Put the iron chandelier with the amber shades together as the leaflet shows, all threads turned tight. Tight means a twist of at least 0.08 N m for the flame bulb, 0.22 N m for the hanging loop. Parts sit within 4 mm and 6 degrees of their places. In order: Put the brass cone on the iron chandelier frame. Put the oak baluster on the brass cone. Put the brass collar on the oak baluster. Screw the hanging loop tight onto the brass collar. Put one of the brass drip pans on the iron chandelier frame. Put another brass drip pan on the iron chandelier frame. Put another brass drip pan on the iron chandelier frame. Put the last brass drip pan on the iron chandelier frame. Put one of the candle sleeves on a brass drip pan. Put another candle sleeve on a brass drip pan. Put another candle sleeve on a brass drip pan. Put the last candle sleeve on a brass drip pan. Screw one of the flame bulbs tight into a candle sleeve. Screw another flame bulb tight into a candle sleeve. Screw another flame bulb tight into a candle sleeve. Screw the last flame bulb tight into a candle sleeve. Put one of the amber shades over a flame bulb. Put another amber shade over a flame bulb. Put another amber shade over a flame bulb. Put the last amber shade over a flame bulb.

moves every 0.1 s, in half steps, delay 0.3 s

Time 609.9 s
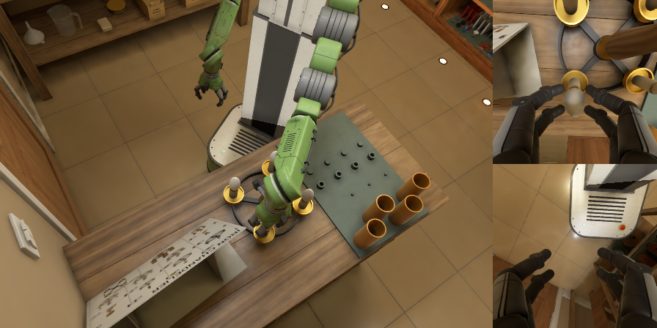C561 R491830516499600500592500461070t518457647i518543647m482543647r482457647e513726578 L539760351500600501578500563030t518523646i518477647m482476646r482523646e564697424

L502498504500396500500
L500498504500420500500t500495500i500505500m500504500
L500498502500462500500t500495500i500505500m500504500r500496500
L500500502500490500500t500495500i500505500m500504500r500496500
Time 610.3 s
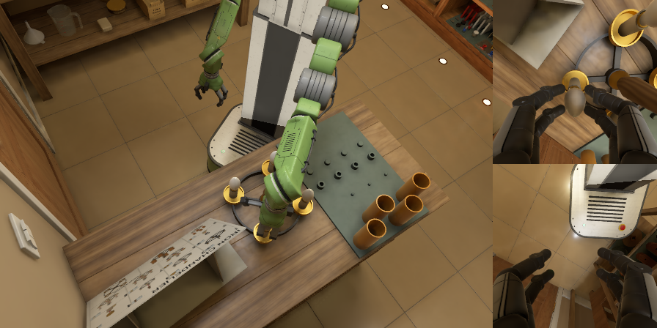C561 R491830516499600500592500461070t518457647i518543647m482543647r482457647e513726578 L539760351500600500512500599025t518520646i518479647m482478646r482522646e564698424

Lt500495500i500505500m500504500
Lt500501500i500505500m500504500r500496500
Li500500499m500504501r500496501
Lm500499500
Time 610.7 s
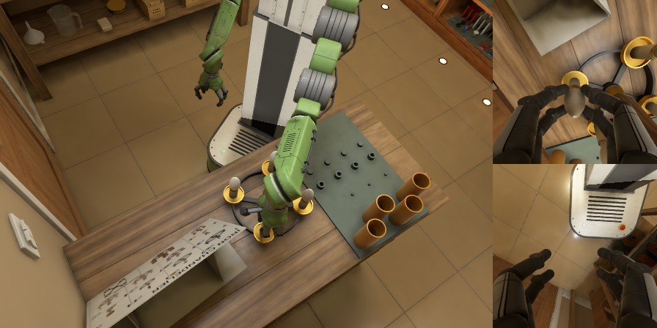C561 R491830516499600500592500461070t518457647i518543647m482543647r482457647e513726578 L539760351499600500485500599015t518515647i518484647m482483646r482517646e564698424

L502498504500524500500t500496499i500505498m500502499r500498499
L502498504500568500500t500492498i500511497m500507497r500494497
L502498502500598500500t500492497i500513496m500509496r500493496
L502498502500606500500m500509497r500493497
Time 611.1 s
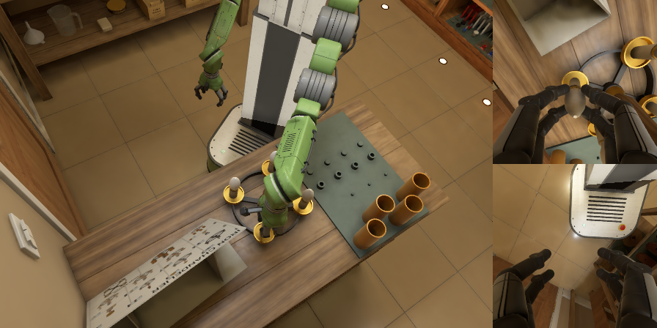C561 R491830516499600500592500461070t518457647i518543647m482543647r482457647e513726578 L539760351499600500487500599016t518516647i518484646m482485647r482515647e564698424

L502498502498608500500t500493497i500513495m500509496r500492496
L502496504498608500500t500492497i500514495m500509496r500491496
L502496504500606500500m500509496
L502496502500606500500m500510496
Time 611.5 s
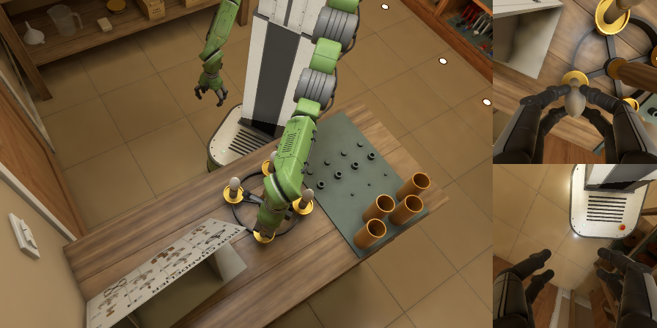C561 R491830516500600500592500461070t518457647i518543647m482543647r482457647e513726578 L539761351500600501554500584011t519513646i518486646m482487646r482513646e564697424

L502496504500608500500
L502496504500608500500
L502496504500608500500
L502496504500608500500
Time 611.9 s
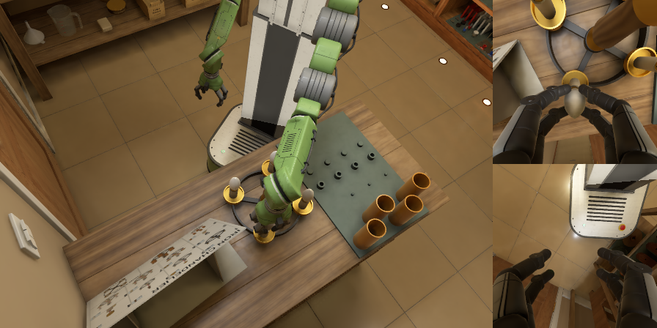C561 R491830516500600500592500461070t518457647i518543647m482543647r482457647e513726578 L539761351499600500598500520010t519512646i518487647m482487645r482513645e564697424

L502496502498608500500
L502496502498608500500
L502496502498608500500
L502496502500608500500
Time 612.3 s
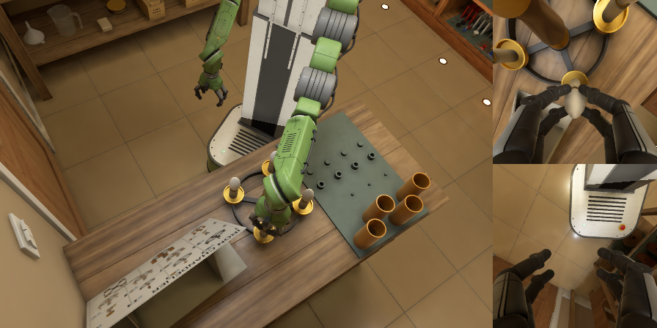C561 R491830516500600500592500461070t518457647i518543647m482543647r482457647e513726578 L539761351500600501582501443009t519512646i518487646m482487645r482513645e564696424

L502496502500608500500
L504496502498606500500
L504496502498608500500
L502496502500608500500
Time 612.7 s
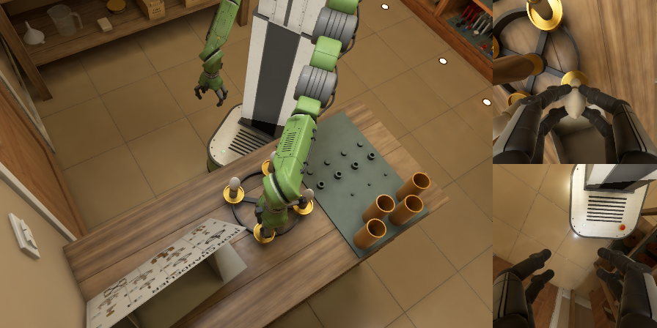C561 R491830516500600500592500461070t518457647i518543647m482543647r482457647e513726578 L539761351500600501515501401009t519512646i518487646m482488645r482513645e564694424

L502496502500608500500
L502496502500608500500t499493497i501513495m501508497r501490496
Re500498498 L502496502500592500500e500500500
L502496502500566502500
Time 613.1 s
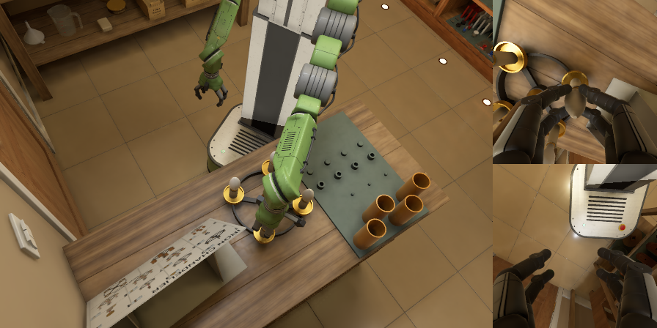C561 R491830516500600500592500461070t518457647i518543647m482543647r482457647e513726578 L539761351501600500440501420009t519512646i518488646m482488645r482513645e564693424

L502496502500548502500
L502496502498542500500m500509496
L500496502498534500500
L500496502500524500500
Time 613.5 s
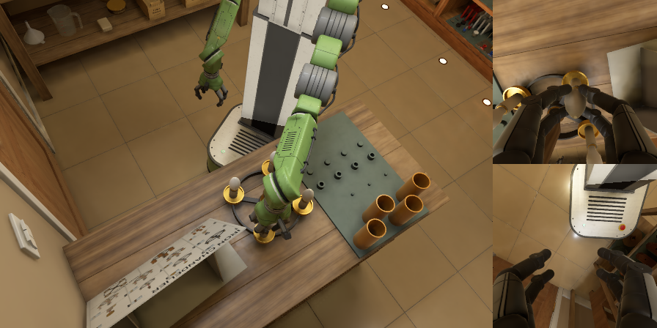C561 R491830516500600500592500461070t518457647i518543647m482543647r482457647e513726578 L539761351500600500405500469009t519512646i518488646m482488645r482514646e564693424

L500496500500518500500
L500498502500498500500
hold
hold
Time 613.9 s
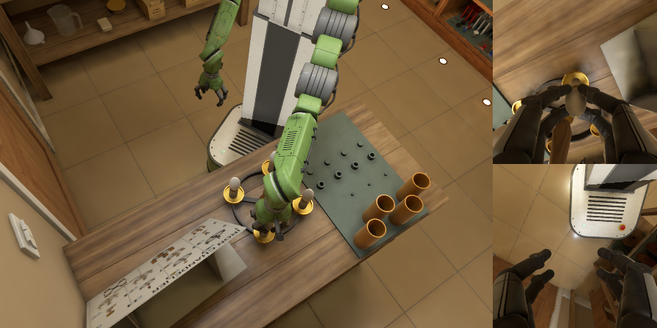C561 R491830516499600500592500461070t518457647i518543647m482543647r482457647e513726578 L539761351500600500401500490007t520511645i518488646m482490645r482514645e564693425

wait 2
Lt499494498
Lt499498499i500508497m500503499r500494498
Lt499506501i500498499m500495501r500502500
Lt499511501i500490500m500488502r500509501
Lt499512501i500489500m500487501r500510501
Lt498509501i500489501m500489501r500509501
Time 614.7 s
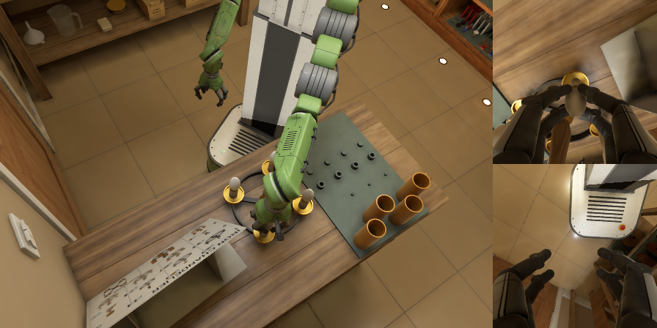C561 R491830516499600500592500461070t518457647i518543647m482543647r482457647e513726578 L539761351500600500401500487007t520511645i518488646m482490645r482513645e564693425

Lt499503500i500495500m500495500r500504500
Li500499500m500499500r500501500
hold
hold
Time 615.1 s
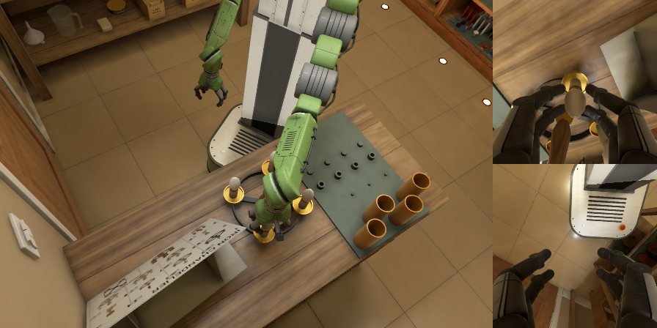C561 R491830516500600500592500461070t518457647i518543647m482543647r482457647e513726578 L539761351500600500401500488029t519523647i518478646m482478646r482522646e564693425

Lt500496500i500504500m500504500r500496500
Li500505500
Lt500496500m500504500r500496500
Lt500496500i500505500m500504500r500496500
Lt500496500i500505500m500504500r500496500
Lt500496500m500504500r500496500
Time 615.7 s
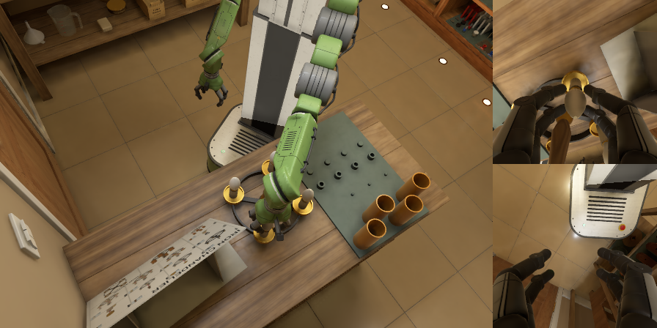C561 R491830516499600500592500461070t518457647i518543647m482543647r482457647e513726578 L539761351500600500401500488025t519520646i518479646m482479646r482521646e564693425

Lt500496500i500505500m500504500r500496500
Lt500501500i500505500m500504500r500495500
Lt500501500i500500499m500504500r500498500
Li500499500m500502500r500501500
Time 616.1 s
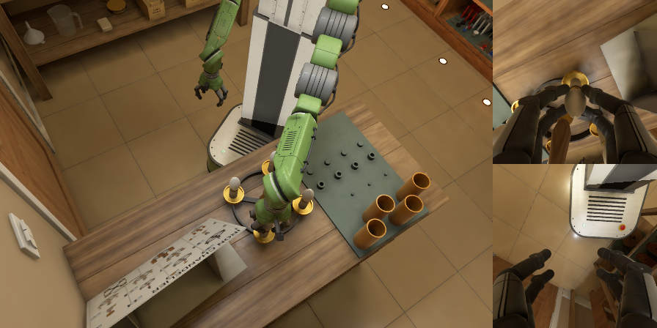C561 R491830516499600500592500461070t518457647i518543647m482543647r482457647e513726578 L539761351500600500401500488015t519516647i518485647m482484646r482516646e564693425

Lt500495499i500506498m500505498r500494498
Lt500491497i500512496m500509496r500489496
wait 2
L502498502500514500500m500508497
L502498504498526500500
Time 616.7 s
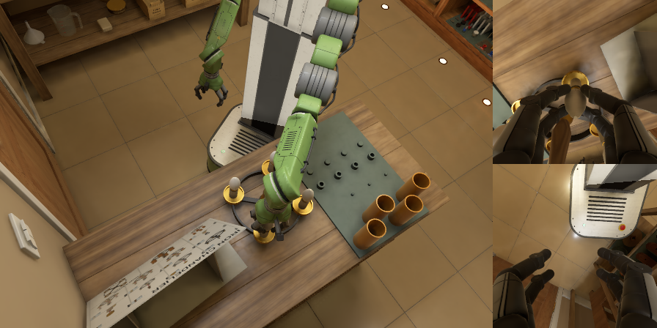C561 R491830516499600500592500461070t518457647i518543647m482543647r482457647e513726578 L539761351500600500401500488011t519514646i518487646m482487646r482514646e564693425

L502496504498530500500
L502496502500532500500i500511496r500490496
L500496502500532500500t499494498i500512495r500489495
L500496502500532500500t499493498i500513495m500508497r500488495
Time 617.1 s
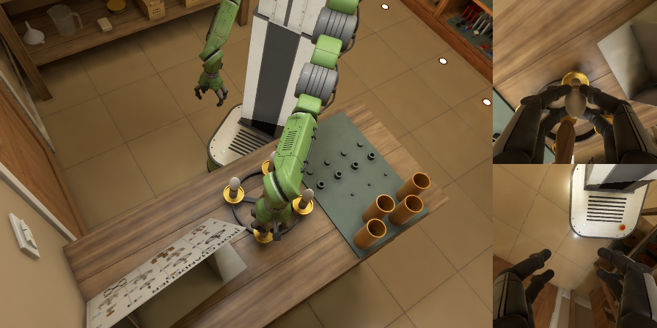C561 R491830516500600500592500461070t518457647i518543647m482543647r482457647e513726578 L539761351500600499400500500010t519513646i518487646m482489645r482514646e564693425

L500496502500532500500m500507497
L500496502500534500500t498495498
L500496502500534500500
L500496502500534500500
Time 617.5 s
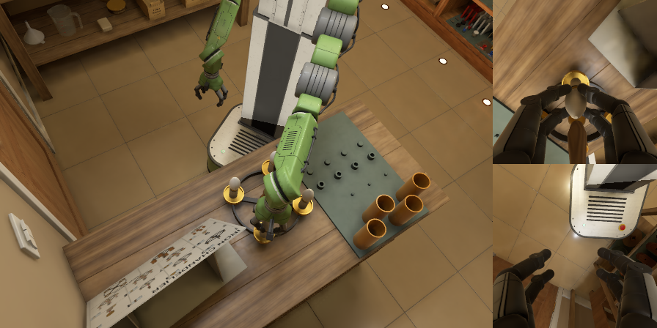C561 R491830516499600500592500461070t518457647i518543647m482543647r482457647e513726578 L539761351500600499402500520007t521511645i518487646m482492645r482513646e564693425

L500494500500534500500
L498494500500532500500
L498494502500532500500
L500494502500534500500
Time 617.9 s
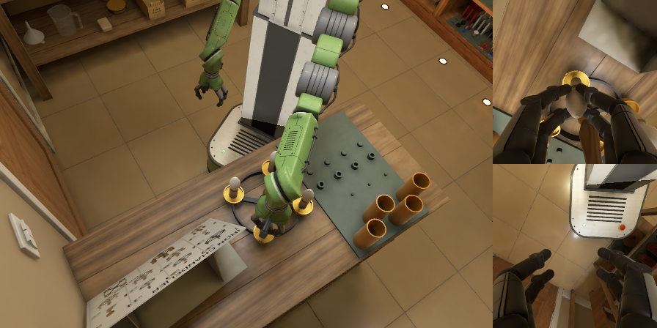C561 R491830516499600500592501461070t518457647i518543647m482543647r482457647e513726578 L540762351500600499411500545005t521508644i518487646m482496643r482511645e564692425

L500494502500534500500
L500492502498532502500
L500492502498522502500
L500496504500490498500
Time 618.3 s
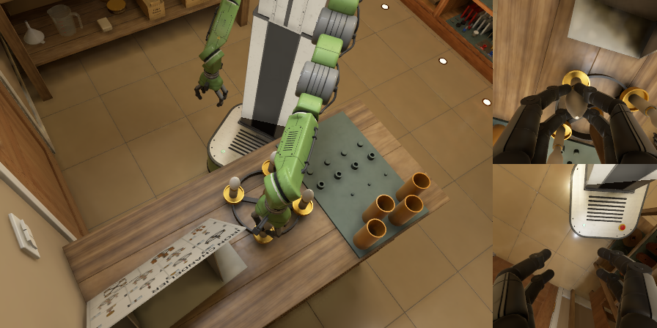C561 R491830516499600500592501461070t518457647i518543647m482543647r482457647e513726578 L539762351500600500423500564002t522505643i518487646m482499642r482511645e564691425

hold
hold
hold
hold
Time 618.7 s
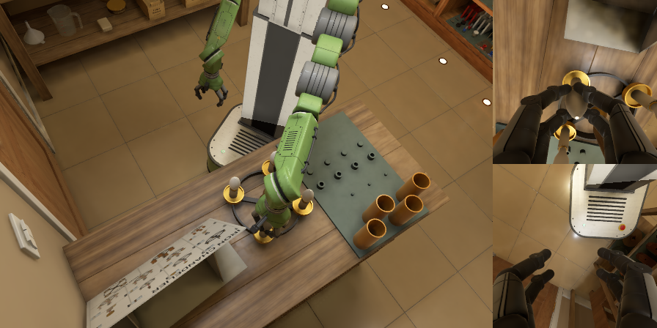C561 R491830516499600500592501461070t518457647i518543647m482543647r482457647e513726578 L539762351501600499425501566002t523505643i518487646m482499642r482511645e564691425

Lt496502500i500511495m500497500r500493497
Lt496507501i500503497m500490502r500500499
Lt496514503i500494500m500482504r500508501
Lt496517504i500490501m500478505r500512502
Lt496520504i500490501m500475505r500512502
Lt497514502i500492501m500477504r500507501
Lt498504500i500497500m500493501r500502500
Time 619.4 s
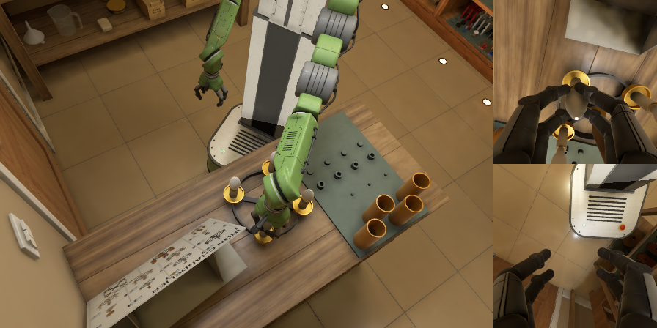C561 R491830516499600500592500461070t518457647i518543647m482543647r482457647e513726578 L539762351501600500425501566008t523508643i518484646m482498642r482515645e564691425

Lt499498500m500501500
Li500501500
hold
hold
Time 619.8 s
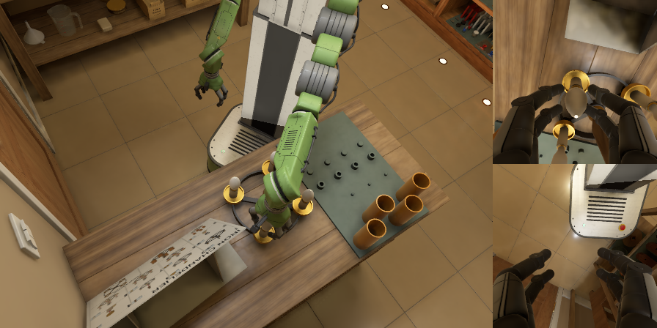C561 R491830516499600500592500461070t518457647i518543647m482543647r482457647e513726578 L539762351501600499426501567034t518526647i518476647m482473647r482523647e564691425

hold
L500476504
L498450506
L490426514500494500500
L483416526500488500500t500502500i500498500m500498500r500502500
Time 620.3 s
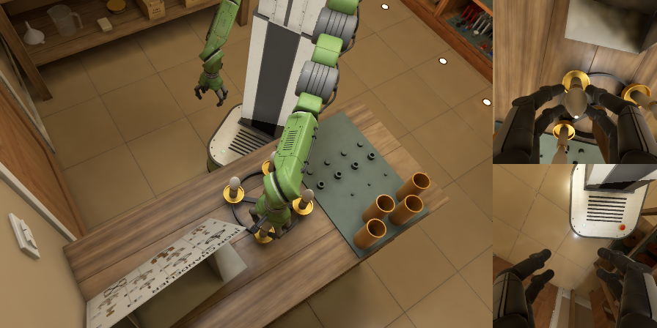C561 R491830516499600500592500461070t518457647i518543647m482543647r482457647e513726578 L539762351501600499426501567030t518523647i518477647m482477647r482523647e564691425

L475422537502476500500
L469440545502468500500
L467454545502464500500
L467464545502462500500
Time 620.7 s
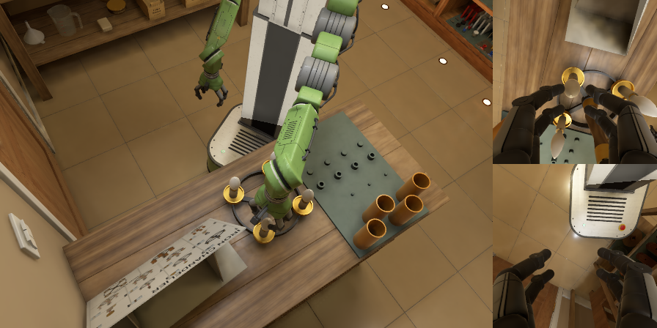C561 R491830516499600500592500461070t518457647i518543647m482543647r482457647e513726578 L537748354500600499423501564031t518523647i518477647m482476647r482523647e563689428

L467472543502462500500
L469480545502462500500
L469486545502462500500
L467494545502462500500
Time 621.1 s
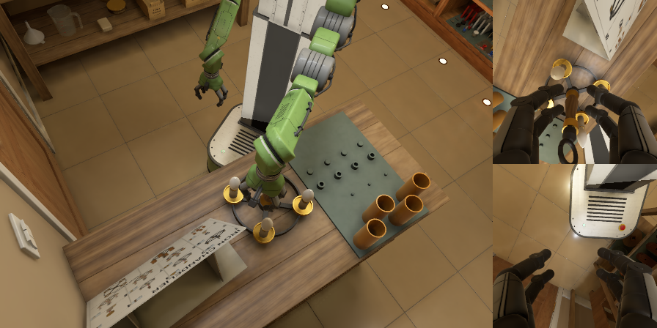C561 R491830516500600500592500461070t518457647i518543647m482543647r482457647e513726578 L530737363500600499409500542034t518525647i518475647m482475647r482525647e561689433

L469506543502464500500
L469520543502464500500
L469540543500464500500
L471558541500468500500
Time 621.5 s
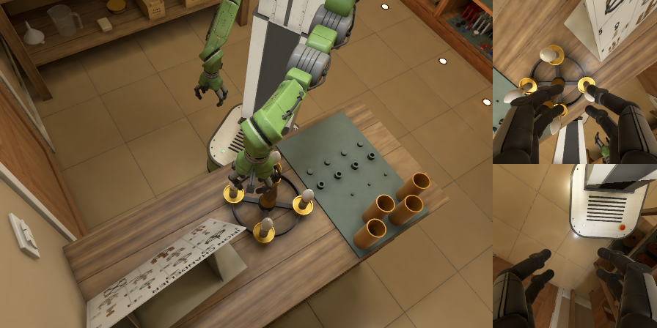C561 R491830516500600500592500461070t518457647i518543647m482543647r482457647e513726578 L524734371500600499402500518034t518525647i518475647m482475647r482525647e558691438

L479578531500482500500
L488590518500494502500
L496582508
L502560502
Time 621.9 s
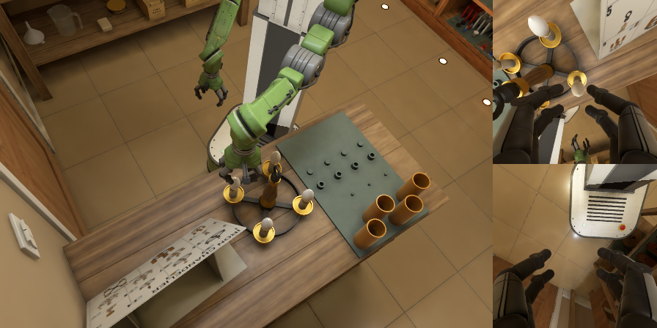C561 R491830516500600500592500461070t518457647i518543647m482543647r482457647e513726578 L516743381500600500401500489034t518525647i518475647m482475647r482525647e556699444

L502532502
hold
hold
hold
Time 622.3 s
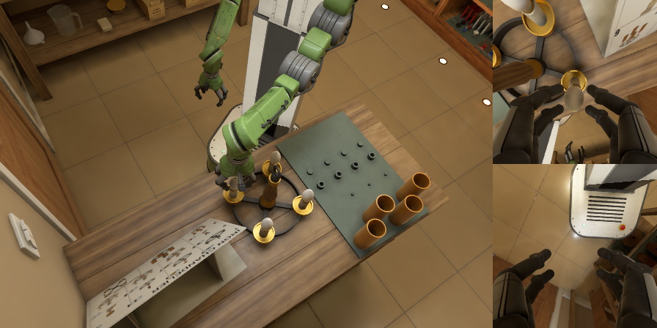C561 R491830516500600500592500461070t518457647i518543647m482543647r482457647e513726578 L515759383500600500401500486034t518525647i518475647m482475647r482525647e557707447

L504498500500510500500t500496500i500504500m500503500r500497500
L504500500500518498500t500494500i500506500m500505500r500495500
L502500500500514498500t500494500m500505500r500495500
Lt500494500i500506500m500505500r500495500
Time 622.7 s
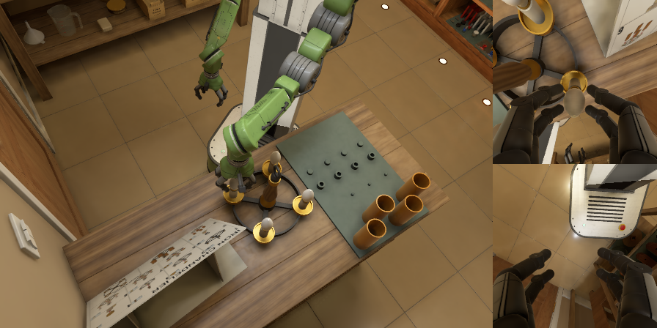C561 R491830516500600500592500461070t518457647i518543647m482543647r482457647e513726578 L515761383500600500401499486034t518525647i518475647m482475647r482525647e557708447

Lt500494500i500506500m500506500r500495500
L502498502t500494500i500506500m500506500r500495500
Lt500494500i500506500m500506500r500495500
Lt500499500i500506500m500506500r500494500
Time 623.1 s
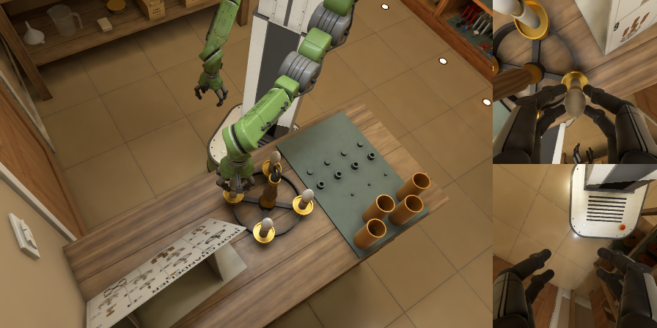C561 R491830516500600500592500461070t518457647i518543647m482543647r482457647e513726578 L515761383501600500400501495021t518518647i518481647m482480647r482520647e557707447

L502498502500502500500i500503499m500501499r500499499
L502498502500512502500t500495497i500506497m500507497r500494497
L502500502500524502500t500490496i500510495m500511495r500489495
L502498502500532500500t500491497i500509496m500510496
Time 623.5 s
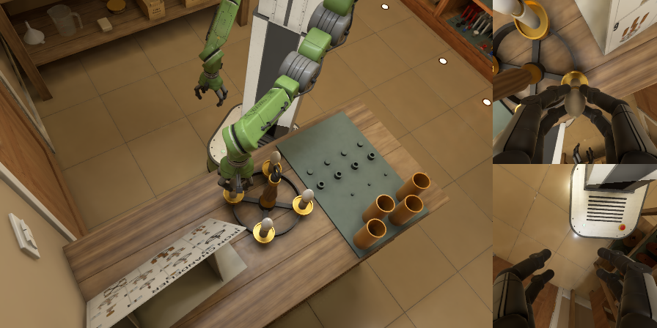C561 R491830516500600500592500461070t518457647i518543647m482543647r482457647e513726578 L515761383500600500400500495011t518513648i518487647m482484648r482516647e557707447

L502496502500534500500m500508497
L502496502500532500500i500509496
L502496502500532500500t499493497i500511496m500509496r500489496
L500496502500534500500i500512495m500510496r500488496
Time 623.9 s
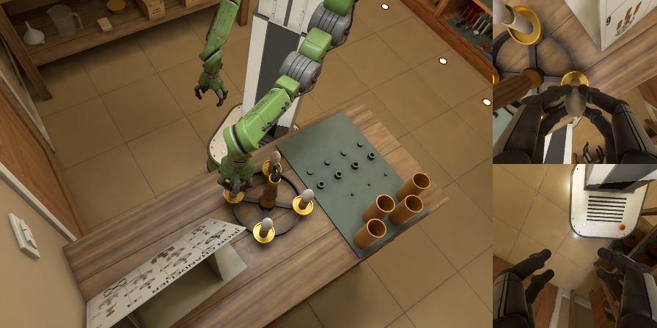C561 R491830516500600500592500461070t518457647i518543647m482543647r482457647e513726578 L515761383500600500401500510007t519511646i518488646m482487646r482515646e557707447

L500496500500532500500t498493497r500488495
L500496500500524500500
L500496500500518502500
L500496500500514502500
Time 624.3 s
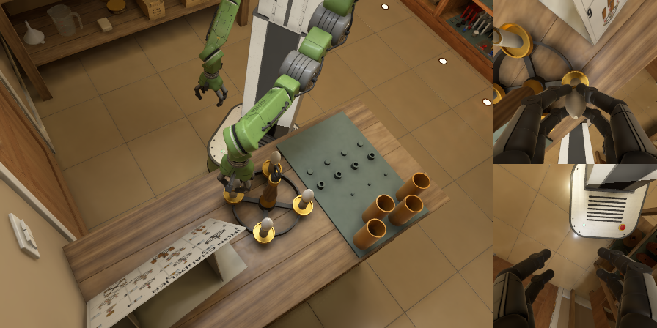C561 R491830516500600500592500461070t518457647i518543647m482543647r482457647e513726578 L515761383500600500406500534004t521508645i518488646m482490645r482514646e557706447

L500494500500514500500
L500494500500514500500
L500498502500496500500
hold
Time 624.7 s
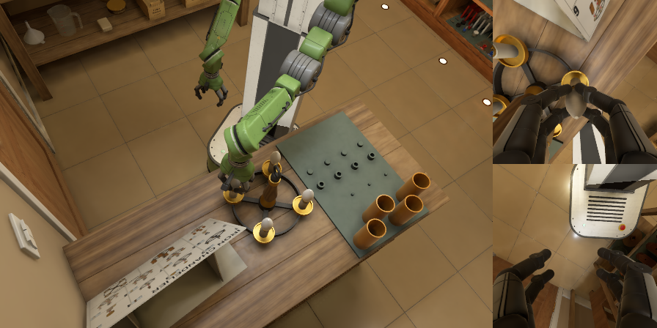C561 R491830516499600500592500461070t518457647i518543647m482543647r482457647e513726578 L515761383500600501411499546003t522507645i518488646m482492645r482514646e557706447

hold
hold
hold
Lt497497498m500505497r500490496
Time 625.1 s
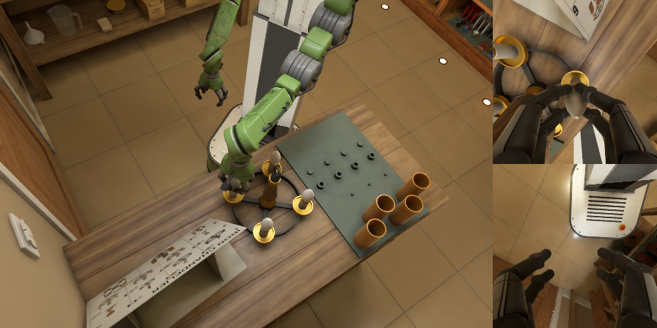C561 R491830516499600500592500461070t518457647i518543647m482543647r482457647e513726578 L515761383500600501411499546003t522507645i518488646m482493645r482513645e557706447

Lt497502499i500505497m500499499r500496498
Lt498511501i500495500m500490501r500505501
Lt498515502i500490501m500485502r500510501
Lt497517502i500489501m500484502r500510501
Lt498514502r500510501
Lt499504501i500497500m500496501r500504501
L502500502t500499500r500501500
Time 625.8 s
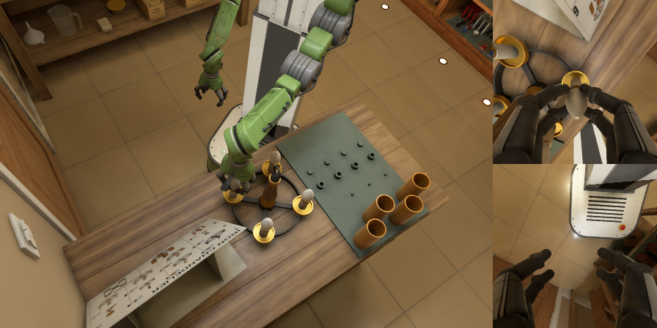C561 R491830516499600500592500461070t518457647i518543647m482543647r482457647e513726578 L515761383500600501411499546019t520517646i518482646m482483646r482519646e557706447

Lm500501500r500499500
hold
Lr500499500
hold
hold
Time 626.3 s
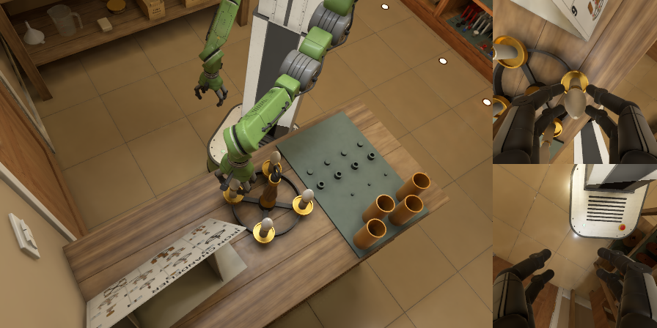C561 R491830516500600500592500461070t518457647i518543647m482543647r482457647e513726578 L515761383500600501411499546031t519524647i518477647m482476647r482524647e557706447

L502474502
L504450504
L512438512500494500500
L519436520500484500500
L521444523500474500500
L519458528502466500500t500502500i500498500m500498500r500502500
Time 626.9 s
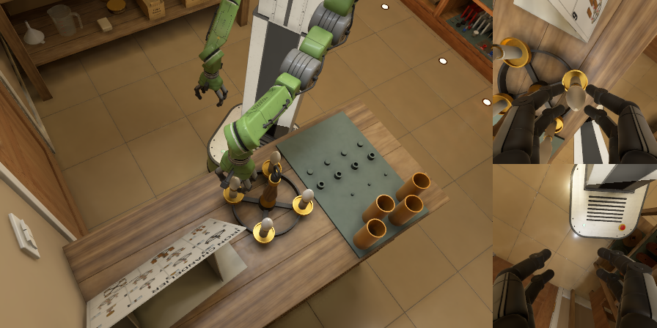C561 R491830516500600500592500461070t518457647i518543647m482543647r482457647e513726578 L515758383500600500411499546030t519523646i518477647m482477646r482523647e557704447

L517470528502462498500
L517476528502462498500
Re500500500 L515482530502462500500e513488522
Re500500500 L515486530500462500500e515484526
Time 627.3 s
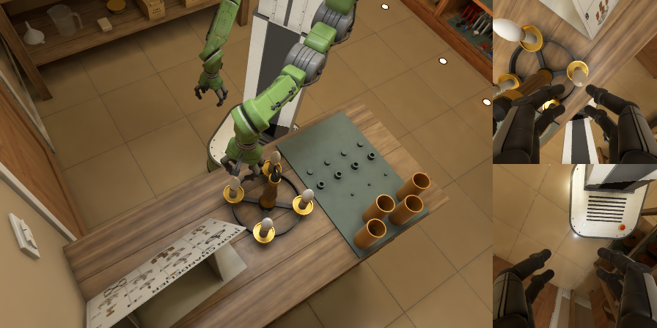C561 R491830516500600500592500461070t518457647i518543647m482543647r482457647e513726578 L519745388499600500405499530031t519524646i518477647m482477646r482524647e560702450

Re500500500 L515488530500462498500e515484526
L515490530502462498500e513492520
Re500500500 L515494528502462500500e515492522
L517496528500462500500e517490524
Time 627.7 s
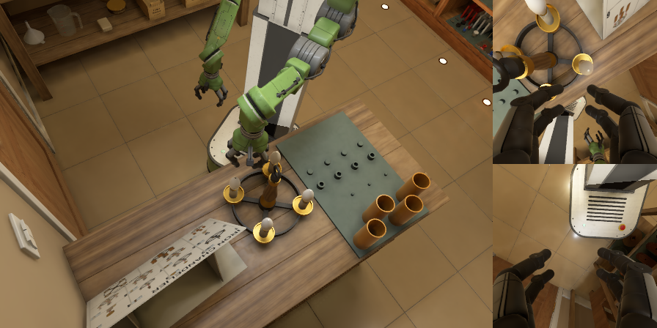C561 R491830516500600500592500461070t518457647i518543647m482543647r482457647e513726578 L522741392499600500400499506034t519525646i518475647m482475646r482525647e563700455

Re498498498 L517496528500462498500e517490526
L517496528500462498500
L521500525502462500500
L521498523502462500500
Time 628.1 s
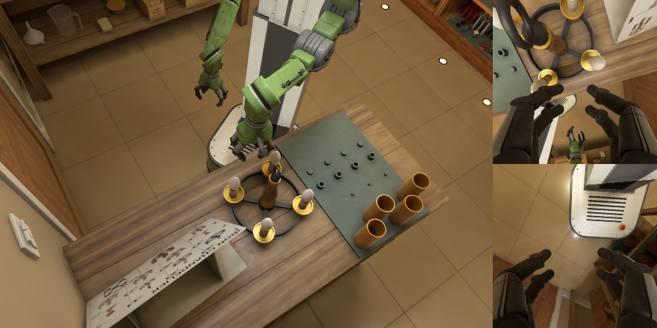C561 R491830516500600500592500461070t518457647i518543647m482543647r482457647e513726577 L525739399499600500404499474034t519525646i518475647m482475646r482525647e566699461

L523500521502462500500
L527502519500462500500
L528502515500462500500
L528504511500464498500
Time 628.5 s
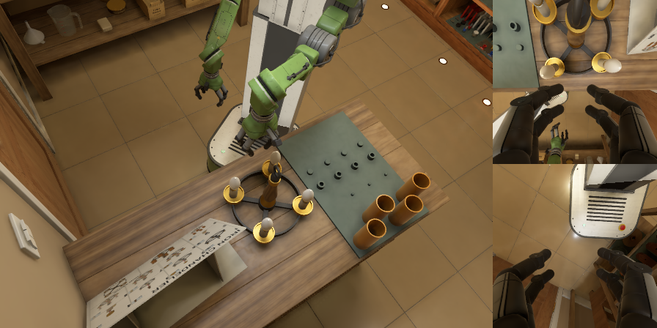C561 R491830516500600500592500461070t518457647i518543647m482543647r482457647e513726577 L529739405500600500415500447034t519525646i518475647m482475646r482525647e570699466

L530506507500464498500
L530508505502462500500
L530508501502462500500
L532512497500464498500e512508506
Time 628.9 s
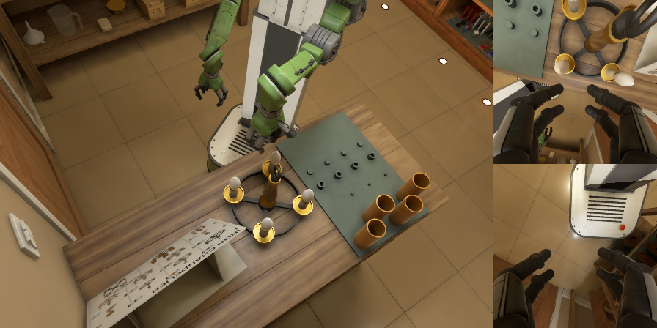C561 R491830516500600500592500461070t518457647i518543647m482543647r482457647e513726577 L535739408500600499433499426034t519525646i518475647m482475646r482525647e573702470

L532520495500466498500e512510508
L528530495500472500500e512512510
Re500502500 L522554495500484500500e510526510
L514574498
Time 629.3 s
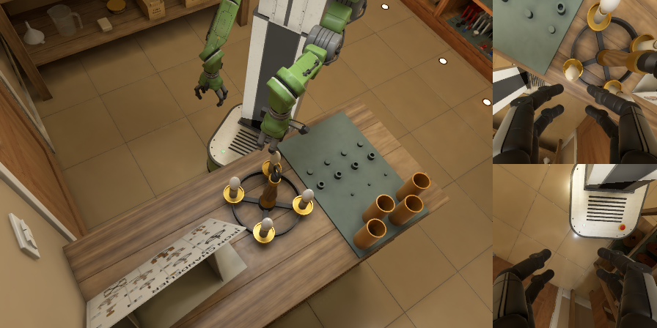C561 R491830516500600500592500461070t518457647i518543647m482543647r482457647e513726577 L540741408500600500454500411034t519525646i518475647m482475646r482525647e576704472

L506574498
L502560500
L500532502
L500510502
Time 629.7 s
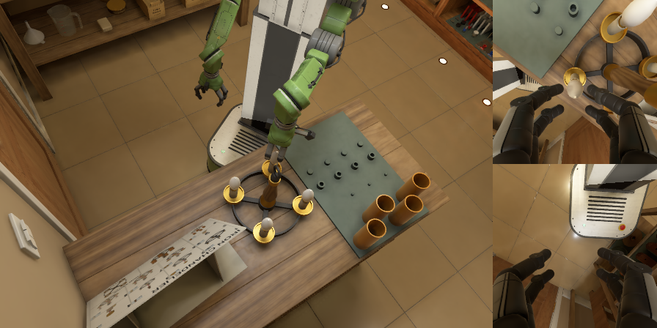C561 R491830516499600500592500461070t518457647i518543647m482543647r482457647e513726578 L546752407500600500469500405034t519525646i518475647m482475646r482525647e578710474

hold
hold
L502498502500508500500t500497500i500503500m500502500r500497500
L504500502500516502500t500495500i500505500m500505500r500495500
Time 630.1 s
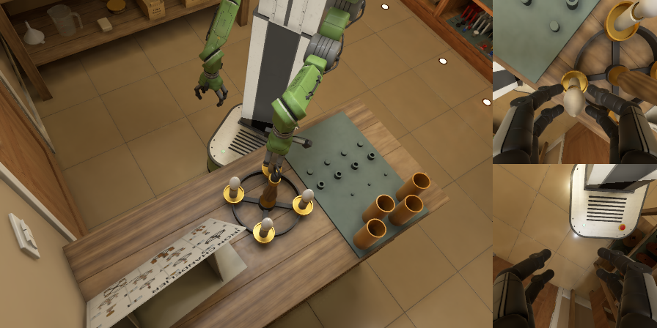C561 R491830516500600500592500461070t518457647i518543647m482543647r482457647e513726578 L546761407500600500469500405034t519525646i518475647m482475646r482525647e578714475

L504500500500512502500i500505500r500495500
Lt500495500i500505500m500505500r500495500
Lt500495500i500505500m500505500r500495500
Lt500495500i500505500m500505500r500495500
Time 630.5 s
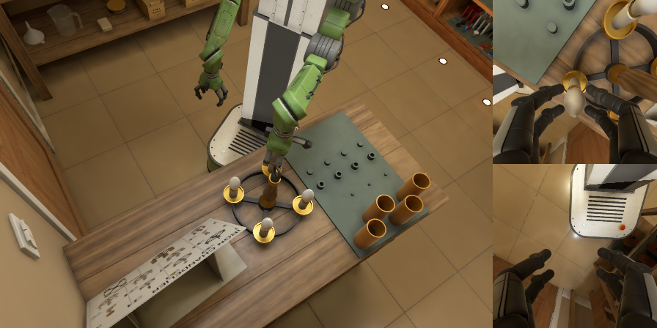C561 R491830516500600500592500461070t518457647i518543647m482543647r482457647e513726578 L547761407500600500464500407030t519523646i518477647m482477646r482523647e579714475

Lt500495500i500505500m500505500r500495500
Lt500495500i500505500m500505500r500495500
Lt500495500i500505500m500500499r500499500
L502500502500508498500t499500500i500501500m500501500r500498500
